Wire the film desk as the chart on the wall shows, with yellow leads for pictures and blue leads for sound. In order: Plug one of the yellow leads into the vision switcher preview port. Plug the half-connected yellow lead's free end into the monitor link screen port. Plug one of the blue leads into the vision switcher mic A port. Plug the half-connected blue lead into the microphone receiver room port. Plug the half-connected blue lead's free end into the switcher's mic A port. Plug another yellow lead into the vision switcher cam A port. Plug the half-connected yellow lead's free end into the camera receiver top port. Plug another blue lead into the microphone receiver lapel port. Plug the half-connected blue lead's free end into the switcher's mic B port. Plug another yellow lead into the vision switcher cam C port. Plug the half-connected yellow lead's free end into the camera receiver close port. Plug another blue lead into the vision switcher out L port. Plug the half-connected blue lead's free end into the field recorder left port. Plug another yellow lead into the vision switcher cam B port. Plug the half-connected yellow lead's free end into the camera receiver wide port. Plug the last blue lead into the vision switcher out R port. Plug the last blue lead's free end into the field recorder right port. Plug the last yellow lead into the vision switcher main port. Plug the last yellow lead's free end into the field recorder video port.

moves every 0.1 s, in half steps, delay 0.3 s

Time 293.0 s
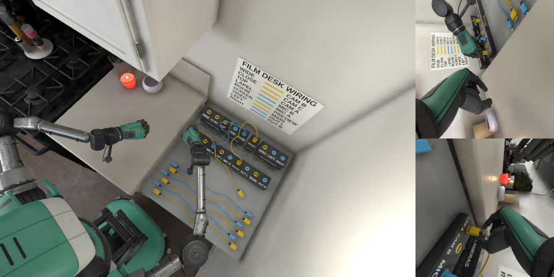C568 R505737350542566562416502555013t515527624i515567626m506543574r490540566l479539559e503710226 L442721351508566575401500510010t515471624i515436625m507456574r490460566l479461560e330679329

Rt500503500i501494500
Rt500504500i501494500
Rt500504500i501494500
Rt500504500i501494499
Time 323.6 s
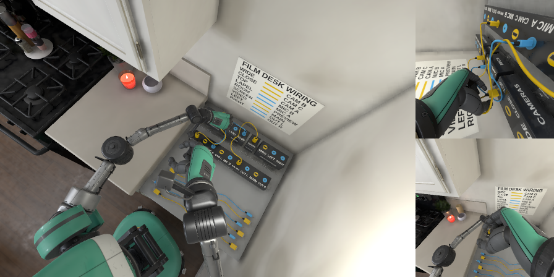C568 R490629292444575537555500584016t515525624i515569625m506543574r490540566l478539559e514657197 L539728367541568561416502554015t516474624i515433625m506456574r490460566l478460558e427699314

L500498500l501501501
hold
hold
L500502500500498500500
L502504502t500497500i500502500
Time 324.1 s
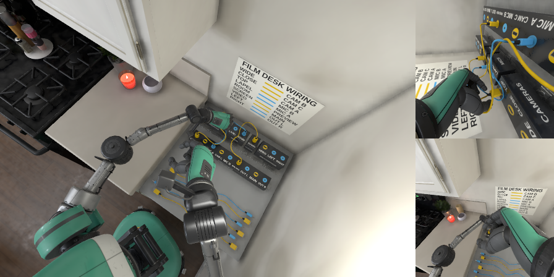C568 R490629292444575537555500584016t515525624i515569625m506543574r490540566l478539559e514657197 L539727367542567562417501555014t515474624i515433625m506456574r490460566l478461559e427699314

Lt500495500i500504500
Li500505500
Lt499496500i500505500
Lt499496500i500505500
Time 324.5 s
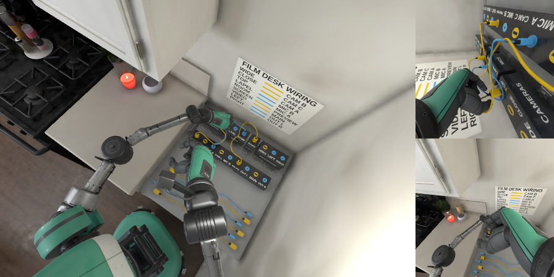C568 R490629292444575537555500584016t515525624i515569625m506543574r490540566l478539559e514657197 L540727367541566562416501555013t516473624i515434625m506456574r490460566l479461560e427699314

Lt500496500i501505500
Lt500496500i501505500
Lt500496500i501506500
Lt500496500i500506500
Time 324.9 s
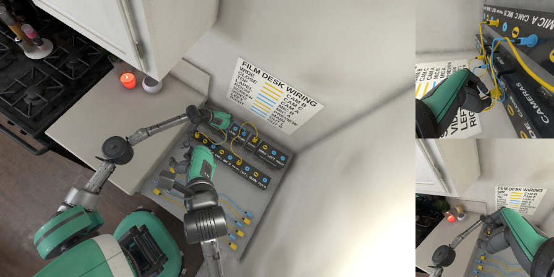C568 R490629292444575537555500584016t515525624i515569625m506543574r490540566l478539559e514657197 L540727368541567562416501555005t515468624i515439626m506456574r490460566l479461560e427699314

Lt500495500
Lt500498500i500503499
Lt501492498i502510497m500500499l500500499
Lt502486495i503516494m500500497r500500497l500500498
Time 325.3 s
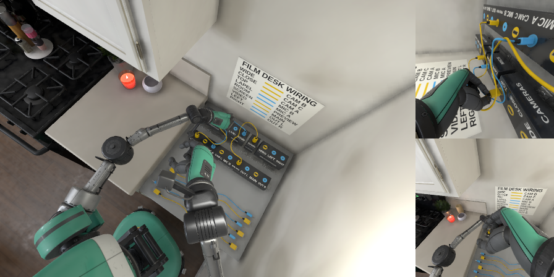C568 R490629292444575537555500584016t515525624i515569625m506543574r490540566l478539559e514657197 L540727368541567562416501555000t515464625i516444626m506456574r490460566l479461560e427699314

Lt502481493i503518493l501500497
Lm500500497r500500497
Lt501480494i501517493m500500497r500500497l501499497
Lm500500497r500500497
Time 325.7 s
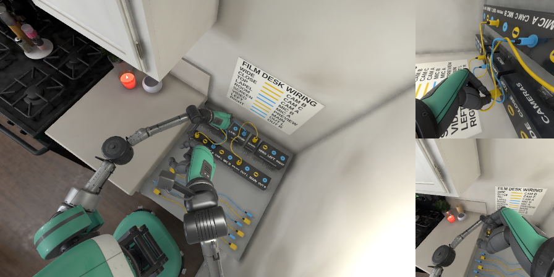C568 R490629292444574537555500584016t515525624i515569625m506543574r490540566l478539559e514657197 L540727367541566562416501555000t514464625i517447626m506456574r490460566l479461559e427699314

L496506502t501479493i499517493m500500497r500500497l500500498
L496508502m500500497r500500497l500500498
L496512504
L496516506t503479493m500500497r500499498l500499498
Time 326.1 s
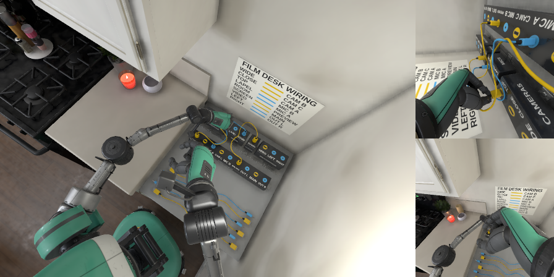C568 R490629292444574537555500584016t515525624i515569625m506543574r490540566l478539559e514657197 L540727367542566562416501555000t515464626i520449625m506456569r490460561l479460555e427699314

L495520508
L495524510
L493530511m500499498r499499499l500499499
L491534513
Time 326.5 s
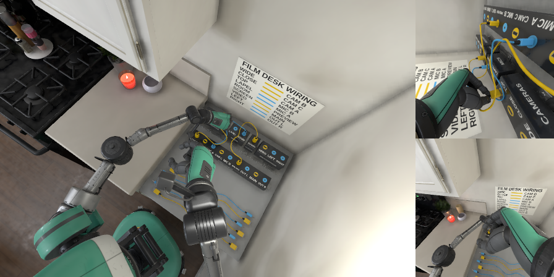C568 R490629291444574537555500584016t515525624i515569625m506543574r490540566l478539559e514657197 L540727367542566562416502555000t513464625i518449626m506456566r491460558l479460553e427700314

L493536511
L495532510i502519492r500498499
hold
L495532514
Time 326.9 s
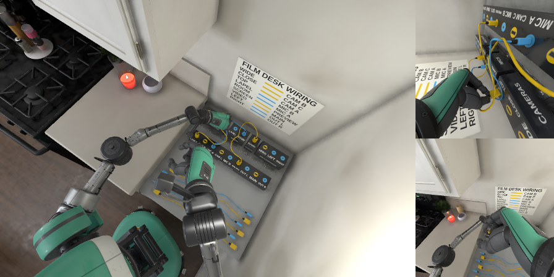C568 R490628291444574537555500584016t515525624i515569625m506543574r490540566l478539559e514657197 L539728367543565562416502555000t512463625i518448626m506455563r490459557l478459551e426701314

hold
hold
hold
L495528514
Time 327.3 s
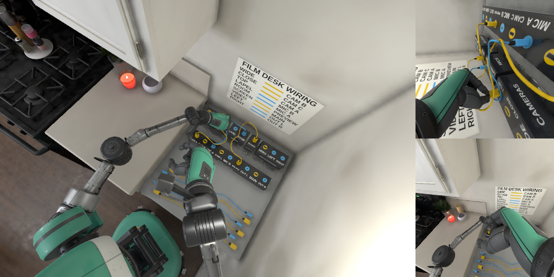C568 R490628291444574537555500584016t515525624i515569625m506543574r490540566l478539559e514657197 L539729367543565562417502555000t511462625i517447626m506455563r490457556l478459551e426701314

L495528512
L495530512
L495532512
L495534512
L495534512
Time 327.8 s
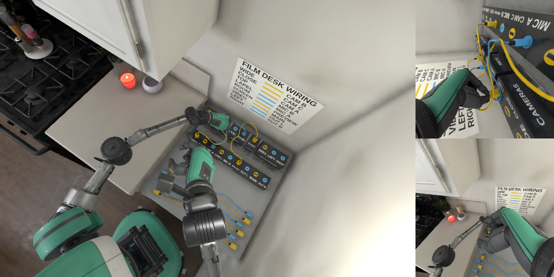C568 R490628291444574537555500584016t515525624i515569625m506543574r490540566l478539559e514657197 L539729367543565562417502555000t511461625i517446626m506455563r490457556l478459551e426701314

hold
L495534514
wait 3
L495522510
L498510506
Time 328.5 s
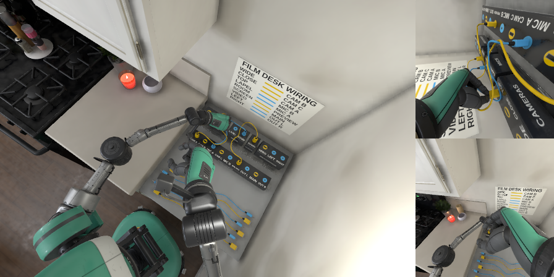C568 R490628291444574537555499584016t515525624i515569625m506543574r490540566l478539559e514657197 L539729367543565562417503555000t511461625i517446626m506455563r490457556l478459551e426701314

L500500504
L500494500
L498496500
L498500500500498500500
Lt503489496i501512495m500501502r500501502l500500501e498492500
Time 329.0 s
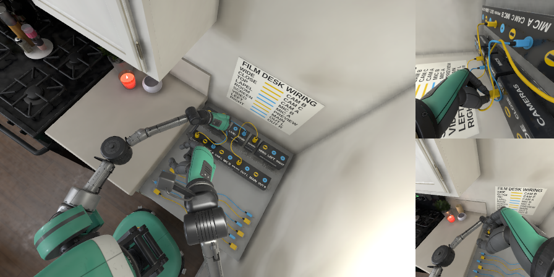C568 R490629291444574537555500584016t515525624i515569625m506543574r490540566l478539559e514657197 L539729367542566562416502555000t512461625i517446626m506455563r490457556l478459551e426701314

Lt503503499i499497499m500501506r500501504l500501503
Lt503512499i498486499m500502508r500503507l500501505
Lt502513499i498485499m500500506r500502507l500501504
Li498487499m500500503
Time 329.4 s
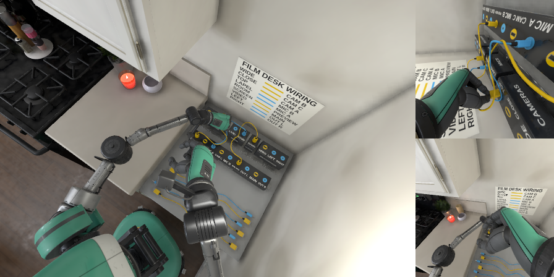C568 R490629292444575537555500584016t515525624i515569625m506543574r490540566l478539559e514657197 L539729367541567562416501554000t512462625i517447626m506455563r490457556l478459551e426700314

Lt500504500i500496500m500500502l500500502
Lm500500502r500500502
L498500498m500500502l500500502
L493494489m500500502
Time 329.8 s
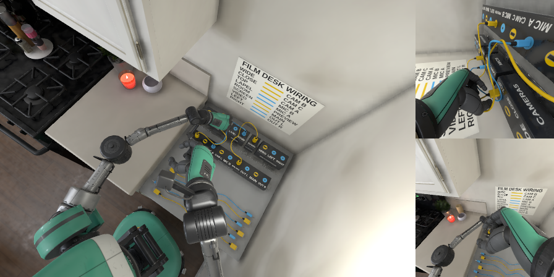C568 R490629292444575537555500584016t515525624i515569625m506543574r490540566l478539559e514657197 L539729367541567562416501554014t515474624i515432625m506457571r490460564l478460556e426699314

L486486481l501501502
L482476474l501501501
L480472472
L484474477500502502500
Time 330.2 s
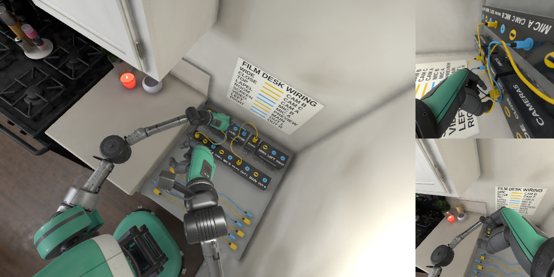C568 R490629292444574537555500584016t515525624i515569625m506543574r490540566l478539559e514657197 L539728366541567562416501554016t515475624i516431625m506457574r490460566l478460559e425699315

L489476483
L495486490500500502500
hold
hold
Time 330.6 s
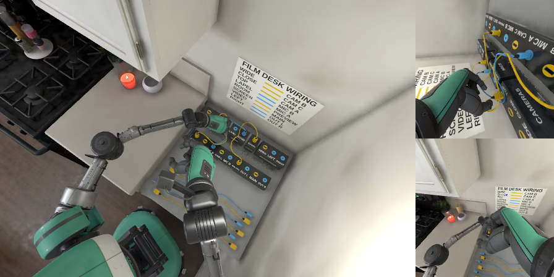C568 R490629292444574537555500584016t515525624i515569625m506543574r490540566l478539559e514657197 L535723361541566562416501554016t515475624i516431625m506457574r490460566l479461560e418696317

hold
hold
hold
hold
hold
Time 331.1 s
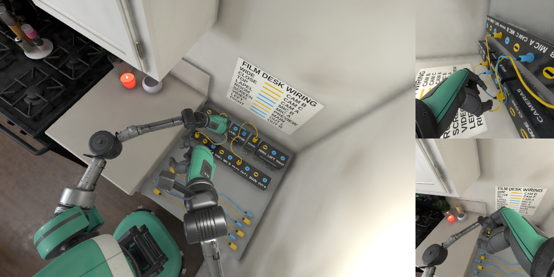C568 R490629292444575537555500584016t515525624i515569625m506543574r490540566l478539559e514657197 L534721359541567562416500554016t515475624i516431625m506457574r490460566l479461560e417695317

L503498490494496499500t500499500i500501500
L506492480488492497500t500495499i500505499m500499498r500499498l500500499
L509486469480486494500t500499500i500501500m500499500r500499500l501500500
L511484461474480494500t500495499i500505499m500500499r500500499l500500499
L514484449470478493500t500501500i499500500m500500501r500500501l500500501e504476496
L517486439468478493500t500496499i500505499m500500499r500500499l500500499e502472494
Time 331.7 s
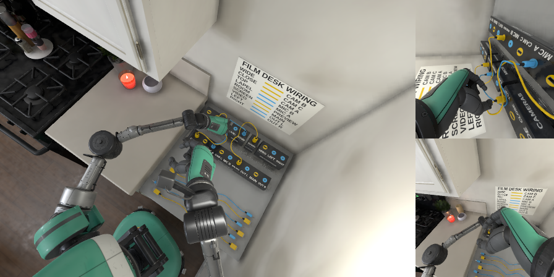C568 R490629292444575537555500584016t515525624i515569625m506543574r490540566l478539559e514657197 L535721357539569561415503552013t515473624i516433625m506457574r490460566l479461559e417694317

L518486433468478493500t500503501i500498501m500500501r500500501l500500501e506476495
L518488427470478493500i500497501
L520492425470476495500
L520494425468476493500t500501500i500499500
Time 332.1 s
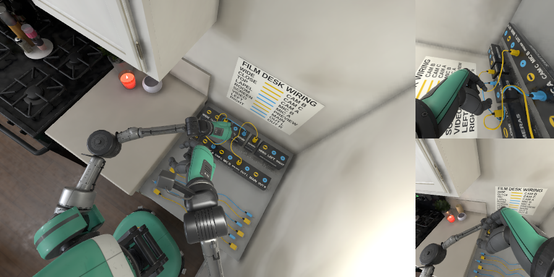C568 R490629292444575537555500584016t515525624i515569625m506543574r490540566l478539559e514657197 L538718345534580549408518534009t515470623i515436624m507456573r490460565l479461559e418690317

L520498427468478493500
L518500427468478493500
L518502425468478493500e519488490
L520504425468478493500
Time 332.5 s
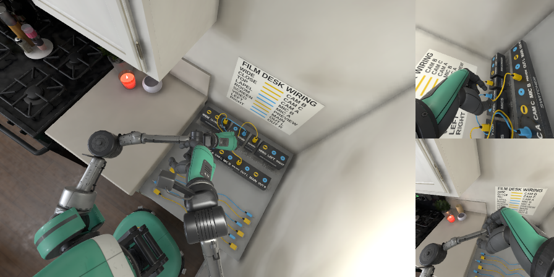C568 R490629292444575537555500584016t515525624i515569625m506543574r490540566l478539559e514657197 L543717329531588536405528514013t515473624i516433625m507457574r490460566l479461560e420686315

L518506427468476493500t500496499i500504499r500500499l500500499
L518512427468476493500t500499500i500501500
L518512427468478493500t500498500i500502500
L518514427468478493500t500501501i500499501
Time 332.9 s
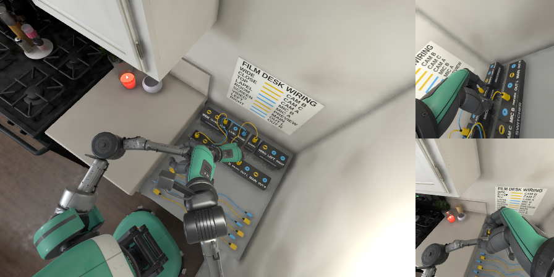C568 R490629292444575537555500584016t515525624i515569625m506543574r490540566l478539559e514657197 L547718313531593520406533491013t515473624i516433625m507456574r490460566l479461560e424684313

L518516427470478493500t500499500i500502500e527506486
L518520429470476493500t500493499i500508498m500500498r500500498l501500499e529508484
L518522429468476493500t499500500i499500500m499500500r500500501l500500501e529514484
L516526431468478493500t500502501m500500501l500500501e529518484
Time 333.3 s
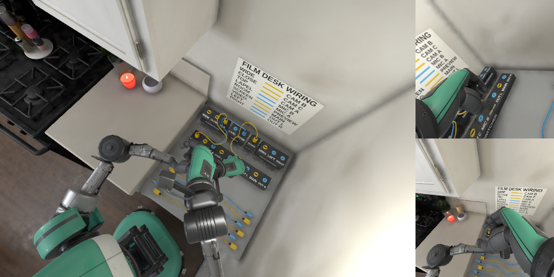C568 R490629292444575537555500584016t515525624i515569625m506543574r490540566l478539559e514657197 L551721297534594504411533468011t515472624i516435626m507457574r490460566l478461559e430687311

L516532433468478493500t500503501
L515532437470478493500i500499500
L513534441468478493500
L511536447468478493500
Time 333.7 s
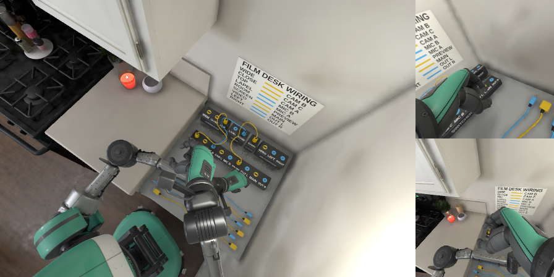C568 R490629292444575537555500584016t515525624i515569625m506543574r490540566l478539559e514657197 L555726282539591489420528447010t515471624i515436625m506456574r490460566l479461560e436689308

L508538456470478493500
L507534464470478493500
L506532472470478493500e513530489
L504532478470478493500e509528491
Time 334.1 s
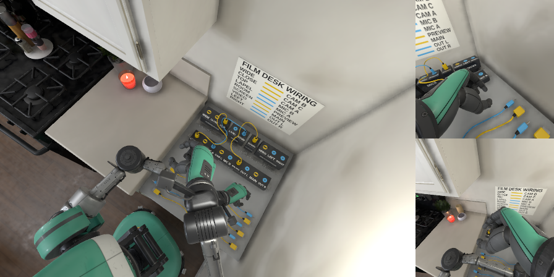C568 R490629292444575537555500584016t515525624i515569625m506543574r490540566l478539559e514657197 L558733270546585476431518430010t515471625i515436625m507456574r490460566l479461560e442696304

L501528484476482496500
L501522486484488497500
L501516492492494497500
L501512494
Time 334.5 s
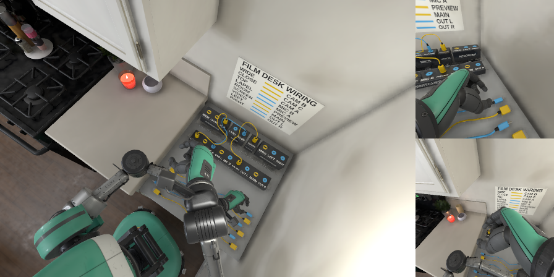C568 R490629292444575537555500584016t515525624i515569625m506543574r490540566l478539559e514657197 L560740264555577466444504418010t515471625i515436625m507456574r490460566l479461560e445703302

hold
hold
hold
hold
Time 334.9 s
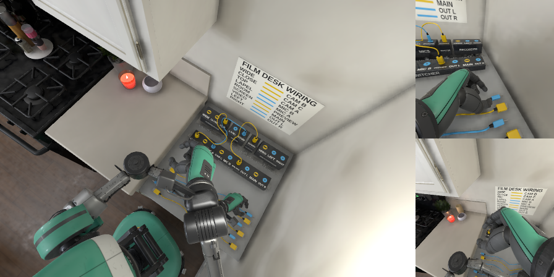C568 R490629292444574537555500584016t515525624i515569625m506543574r490540566l478539559e514657197 L560743262557574465447500415010t515471625i515436625m507456574r490460566l479461560e445707301

hold
L508504497
L517510491
L521518486498500502500
L521524488
L517526489
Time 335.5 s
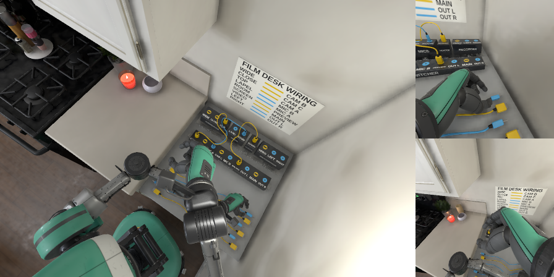C568 R490629292444575537555500584016t515525624i515569625m506543574r490540566l478539559e514657197 L561744262557574465447501415010t515471625i515436625m507456574r490460566l479461560e446707301

L511526493
L504520494e507504493
L502514498
hold
